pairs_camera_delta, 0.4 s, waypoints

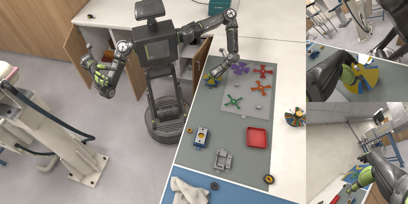R -219 -146 1133, 96 26 -10, -24 56 -79, 96, tips 15 -12 123, 21 106 124, 4 106 125, -13 107 122, -28 104 102. L 445 -187 1598, 4 40 92, 89 -43 15, 23, tips 14 -20 124, 14 -71 125, 6 -45 63, -10 -43 56, -22 -42 51. Base. Camera 1280, -15 -59 -79

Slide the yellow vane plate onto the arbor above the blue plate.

R: position x=+0 y=+0 z=+0 | L: position x=+1 y=+0 z=+1 rotation rx=-0.1 ry=-0.1 rz=+0.0 grip=+18 thumb thumb_x=+0 thumb_y=+15 thumb_z=+0 index index_x=+0 index_y=-16 index_z=+0 middle middle_x=+0 middle_y=+1 middle_z=+5 ring ring_x=+0 ring_y=+2 ring_z=+4 little little_x=+1 little_y=+1 little_z=+3 | base forward=+0 left=+0 turn_left=+0.0
